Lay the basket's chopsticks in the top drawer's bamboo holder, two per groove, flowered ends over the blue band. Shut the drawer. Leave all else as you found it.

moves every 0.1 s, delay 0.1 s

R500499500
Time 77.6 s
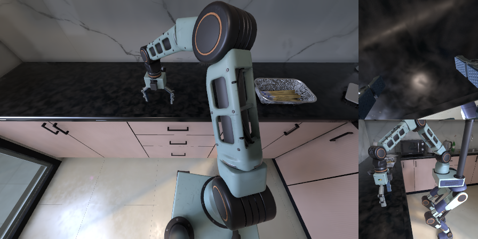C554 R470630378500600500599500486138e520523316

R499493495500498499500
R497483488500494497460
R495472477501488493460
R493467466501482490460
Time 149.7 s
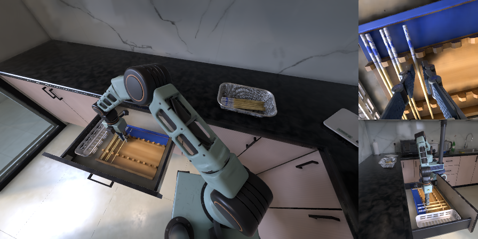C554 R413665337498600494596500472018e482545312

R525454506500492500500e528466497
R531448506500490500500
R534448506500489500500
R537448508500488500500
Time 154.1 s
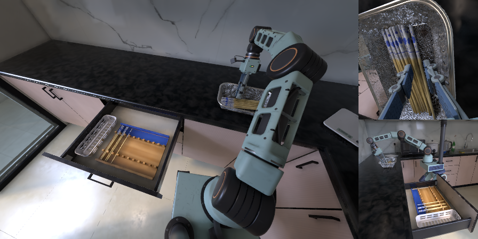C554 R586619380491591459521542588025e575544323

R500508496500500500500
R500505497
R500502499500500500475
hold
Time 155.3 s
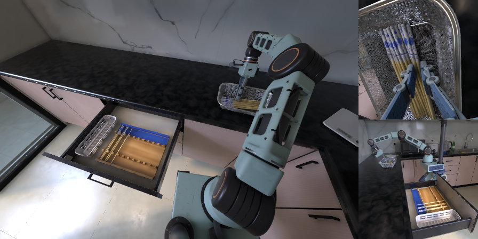C554 R586622379491591459521542588012e576544322

hold
hold
hold
hold
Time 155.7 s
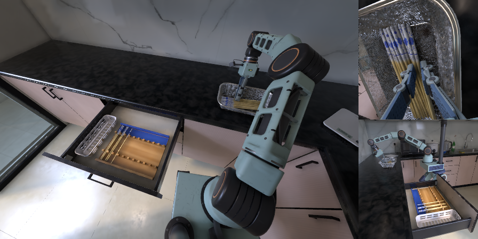C554 R586622378491591459521542588012e576544322

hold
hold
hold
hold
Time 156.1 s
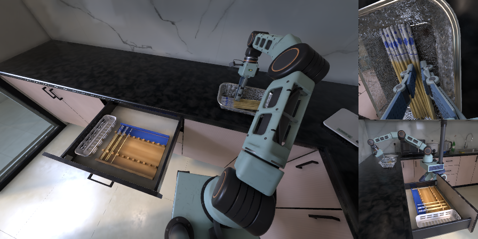C554 R586622378491591459521542588012e576544322

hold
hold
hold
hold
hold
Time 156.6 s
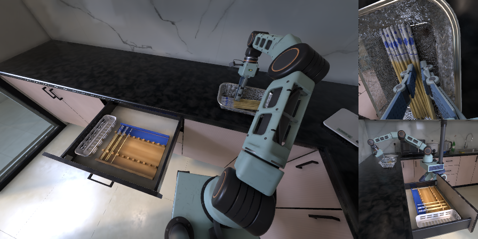C554 R586622379491591459521542588012e576544322

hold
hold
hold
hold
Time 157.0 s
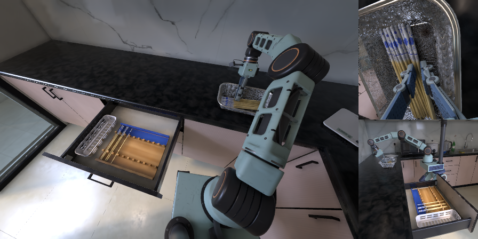C554 R586622379491591459521542588012e576544322

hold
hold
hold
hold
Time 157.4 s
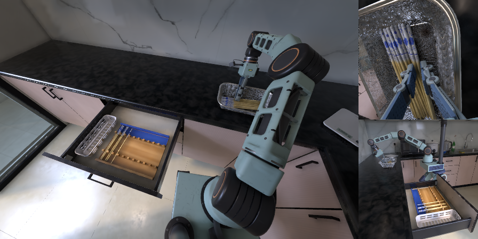C554 R586622378491591459521542588012e576544322

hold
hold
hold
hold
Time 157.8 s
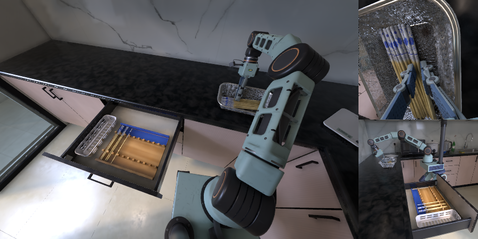C554 R586622378491591459521542588012e576544322

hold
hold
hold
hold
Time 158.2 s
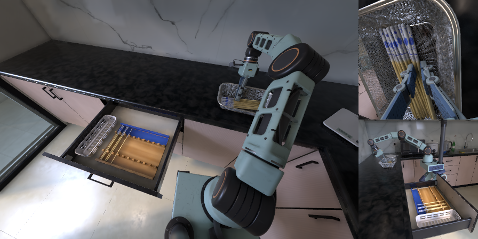C554 R586622378491591459521542588012e576544322

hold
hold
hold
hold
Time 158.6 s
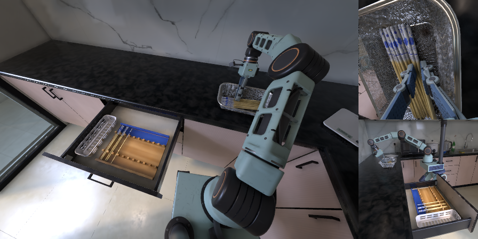C554 R586622378491591459521542588012e576544322

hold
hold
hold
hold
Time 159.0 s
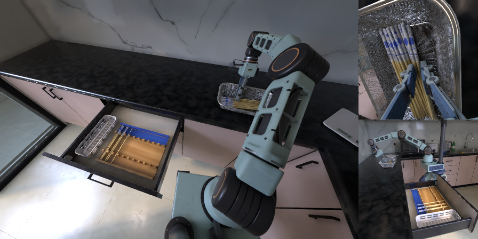C554 R586622378491591459521542588012e576544322

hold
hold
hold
R500501501
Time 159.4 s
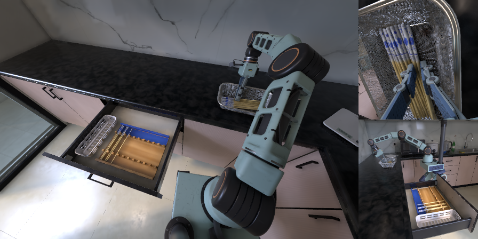C554 R586622378491591459521542588012e576544322

R500491503
R501479506
R504469507502500500500
R508467507504500499500
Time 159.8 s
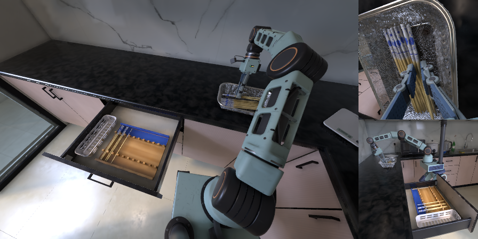C554 R586614380491591460521541589012e574543323

R517468507509500498500
R526472506514500497500
R533478504518500496500
R535483503521500495500
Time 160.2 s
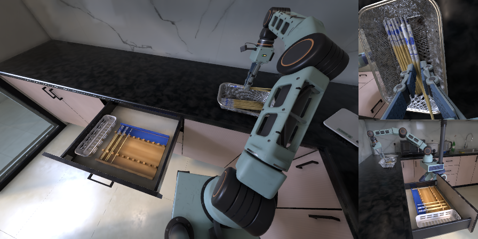C554 R597602383496597478522523595012e576533314

R531488503519500496500e512471461
R524492502514500497500
R513497501507500498500
hold
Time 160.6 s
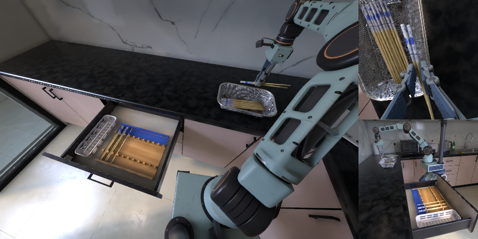C554 R607598384501600499523501597012e580524301

hold
R500500500
hold
hold
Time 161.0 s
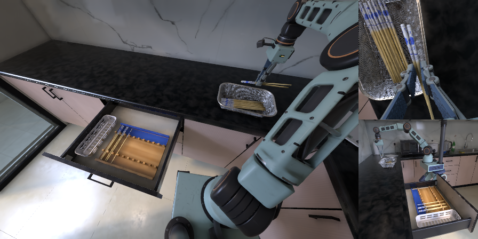C554 R607598384501600499523501597012e579524301

hold
hold
hold
hold
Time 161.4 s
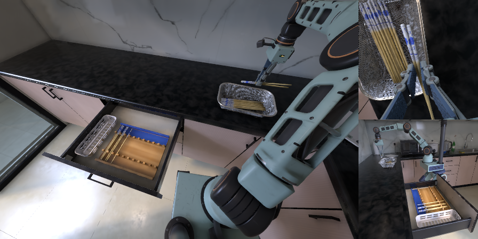C554 R607598383501600499523501597012e580524301

hold
hold
hold
hold
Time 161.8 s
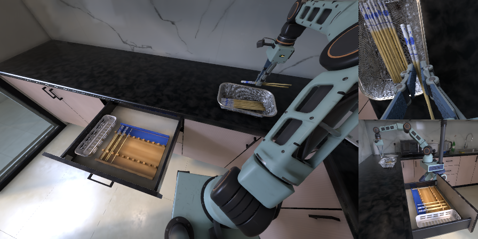C554 R607598383501600499523501597012e580524301

hold
hold
hold
hold
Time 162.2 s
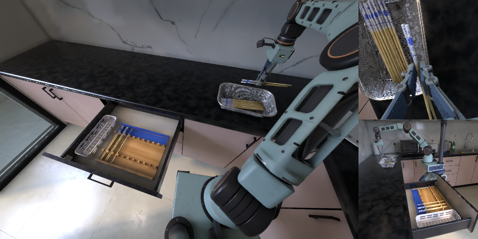C554 R607598383501600499523501597006e580524301

R488505498493500502500
R476510495486500503500
R468513494483499504500
R467513492482500504500
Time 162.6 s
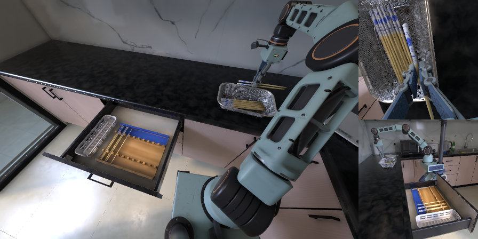C554 R598601382497598483522518596006e578529309

R469515493483500504500
R472518494485500503500
R481520495489500503500
R489521497493500502500
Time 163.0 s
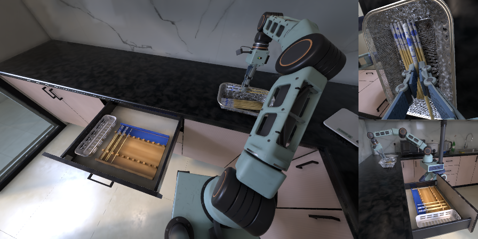C554 R587609379492592462521539590006e575539320

R495522499
R498521500
R500521500
R501519500500500500517
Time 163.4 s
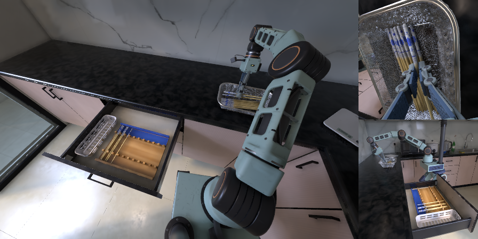C554 R586618379491591459520542589006e575543322

R500512500
R500504500
hold
hold
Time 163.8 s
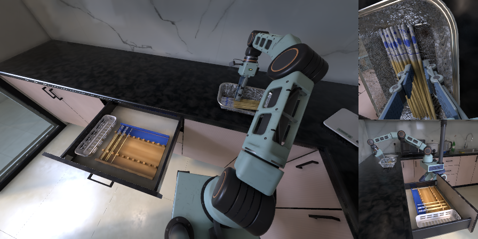C554 R586621379491591459520542589023e575544322

hold
R501488501
R503475501501500500500
R507469503505501499500
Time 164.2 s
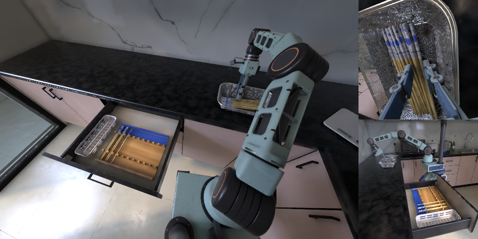C554 R586616379491591460520541589023e575543322

R514470505508502498500
R522474509511503497500
R529477512515504496500
R533481513517504495500
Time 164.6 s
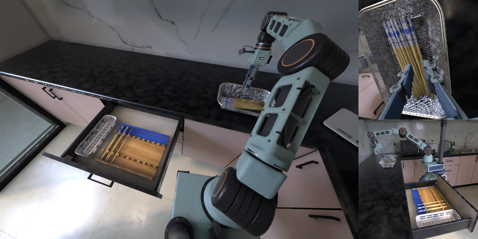C554 R597603383495598479527522594023e576535315

R532484513517504495500
R528487512515503496500
R522489509511502497500
R512494505506502498500
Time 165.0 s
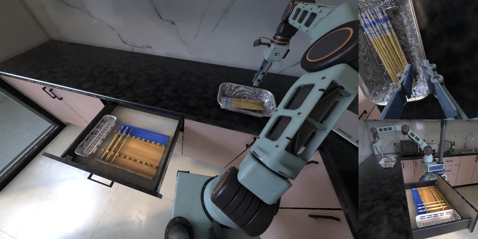C554 R607598387500600497531503595023e579528307

R504498502503501499500
hold
hold
R490506490499498500509
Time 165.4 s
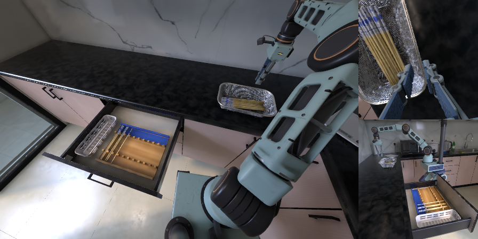C554 R608598388500600499532501595023e579527305

R480512478499495500500e497479476
R472515469500493500500
R470517465500492500500
R473515470500493500500
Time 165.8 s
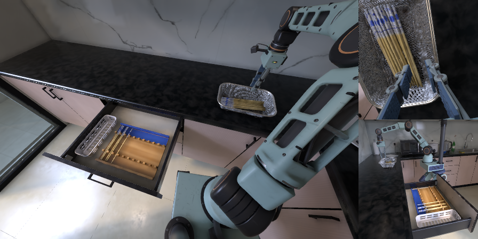C554 R598605376501600499523501597032e576517294

R480510478500495501500
R490506489
hold
hold
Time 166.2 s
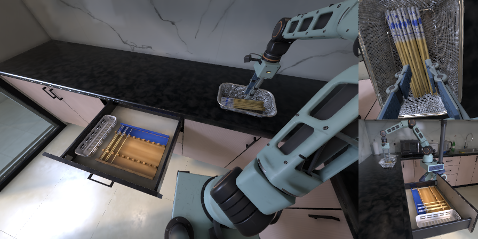C554 R592607370501600499518501598032e573513289

R500500500
R500501501498500500495
R498506508491500501500
R495512517484501503500
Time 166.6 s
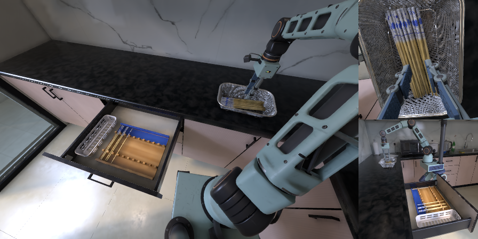C554 R592608372500600494518506598027e575516294

R494517522479501504500
R493518521478501504500
R494519515481501503500
R495519508486501502500
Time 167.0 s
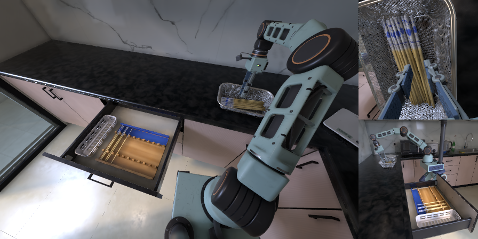C554 R589615380493593465519536591027e576540319

R497516501
R498513497498500500500
R499510495
R499510496
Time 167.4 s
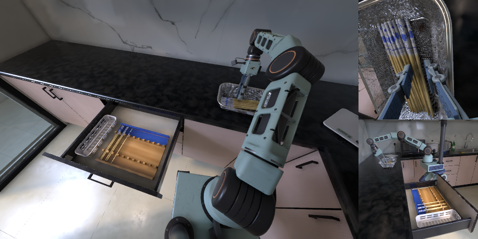C554 R588621379492591459519542589027e576546323

R500505497
R500503498500500500473
hold
hold
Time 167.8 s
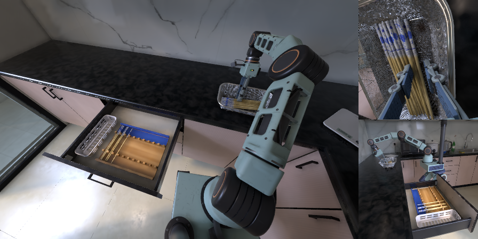C554 R588622379492591459519541589018e576545323

hold
hold
hold
hold
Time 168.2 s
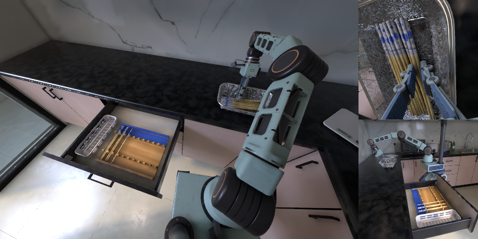C554 R588622379492591459519542589012e577545323

hold
hold
hold
hold
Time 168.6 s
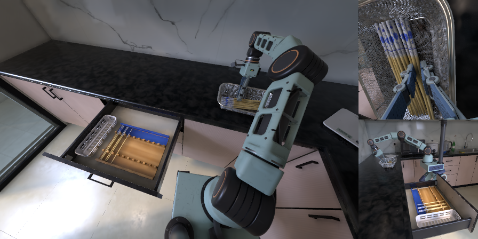C554 R588622379492591459519542589012e576545323

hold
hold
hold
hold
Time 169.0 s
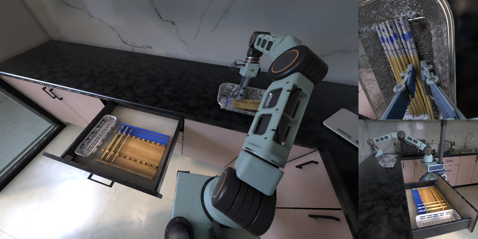C554 R588622379492591459519542589012e576545323

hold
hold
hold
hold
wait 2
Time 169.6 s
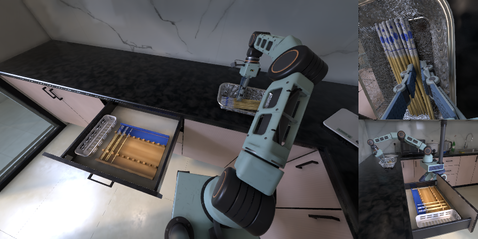C554 R588622379492591459519542589012e576545323

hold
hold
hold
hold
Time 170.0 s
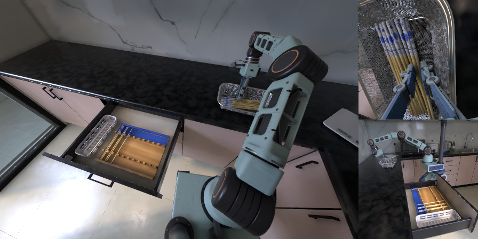C554 R588622379492591459519542589012e576545323

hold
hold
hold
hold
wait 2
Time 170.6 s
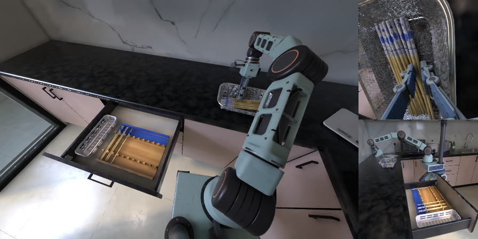C554 R588622379492591459519542589012e576545323

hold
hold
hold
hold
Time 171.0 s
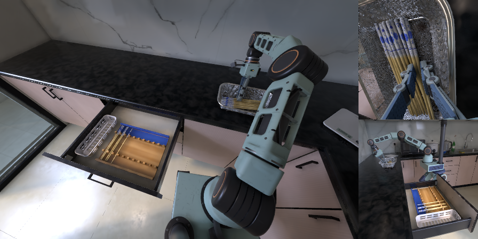C554 R588622379492591459519542589012e576545323

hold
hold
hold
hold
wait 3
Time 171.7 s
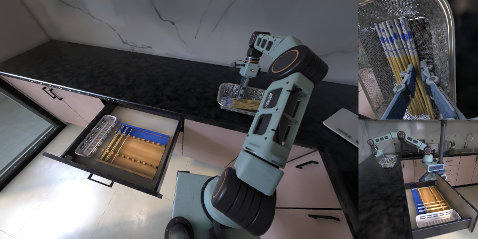C554 R588622379492591459519542589012e576545323

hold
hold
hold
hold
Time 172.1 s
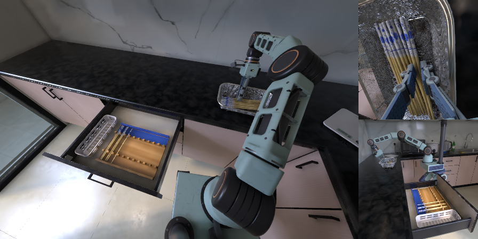C554 R588622379492591459519542589012e576545323

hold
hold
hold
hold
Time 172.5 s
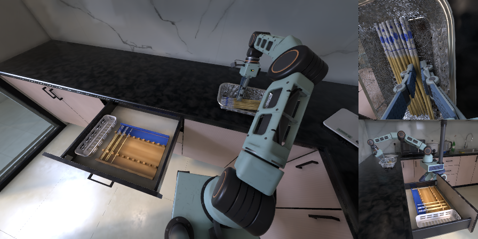C554 R588622379492591459519542589012e576545323

R500500500
R500490503
R501479505
R503470507502500500500
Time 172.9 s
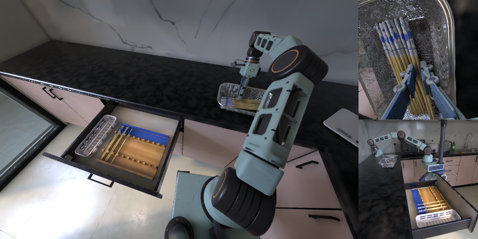C554 R588619380492591459519542589012e575545323

R507468507504500500500
R515468507508500498500
R522471506513500497500
R528477504518500496500
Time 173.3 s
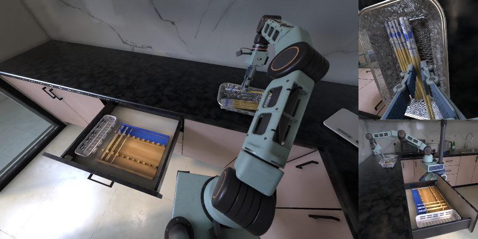C554 R593606382494594467520533592012e576539319

R531483504521500496500
R528488503519500497500
R521491502515500497500
R512495501508500498500
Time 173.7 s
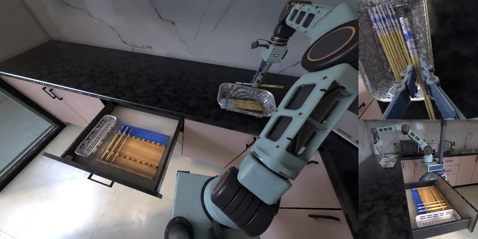C554 R605599384499600494521506598012e579525303

hold
R500500501
hold
hold
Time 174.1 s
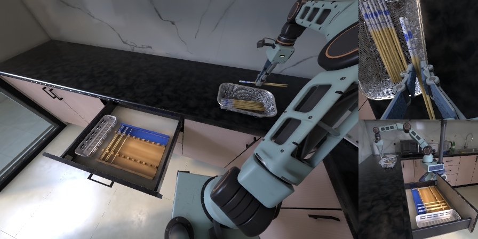C554 R607598384500600499521501598012e579524302

hold
hold
hold
hold
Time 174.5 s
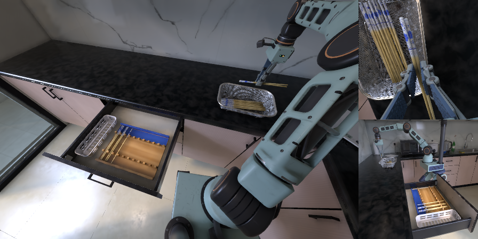C554 R607598384500600499521501598012e579524302

hold
hold
hold
hold
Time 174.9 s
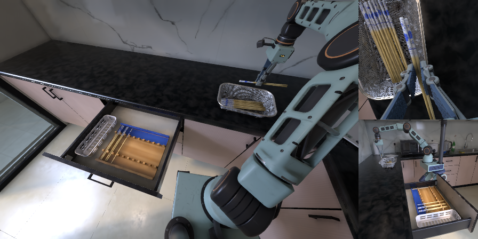C554 R607598384500600499521501598012e579524302

hold
hold
hold
hold
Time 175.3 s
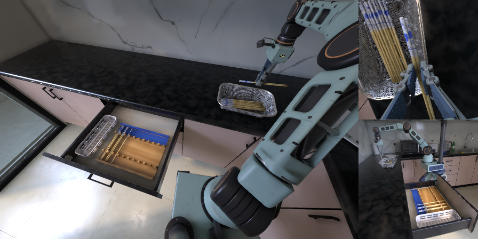C554 R607598384500600499521501598011e579524302

hold
R486500498500504500500
R469501495500509500500e489486489
R451500492500513500500
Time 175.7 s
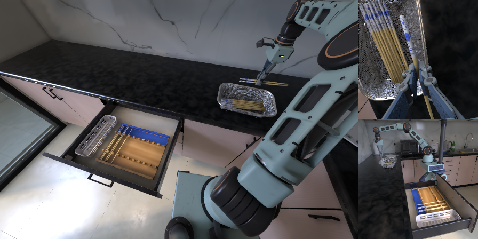C554 R601598383500600499527501596006e577521300

R441500490500516500500
R435500489500518500500
R434501489500518501500
R435501489500518502500
